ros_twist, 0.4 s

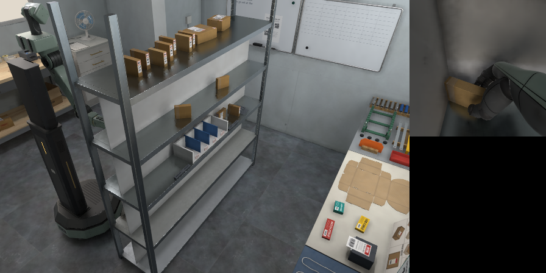R 209 -661 79, 40 -15 -90, -36 -93 0, 47, tips 20 23 149, 31 89 150, 8 89 150, -13 48 80. Base. Camera -942 -1929 1440, 67 45 -58, 56 -83 1

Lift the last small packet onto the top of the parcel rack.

twist: {linear: {x: 0.001, y: 0.000, z: -0.004}, angular: {x: 0.01, y: 0.02, z: 0.00}}
gripper: {position: 0.047}
thumb: {thumb_x: 0.000, thumb_y: 0.000, thumb_z: 0.000}
index: {index_x: 0.000, index_y: 0.000, index_z: 0.000}
middle: {middle_x: 0.000, middle_y: 0.000, middle_z: 0.000}
ring: {ring_x: 0.000, ring_y: 0.000, ring_z: 0.000}
cmd_vel: {linear: {x: 0.000, y: 0.000}, angular: {z: 0.000}}
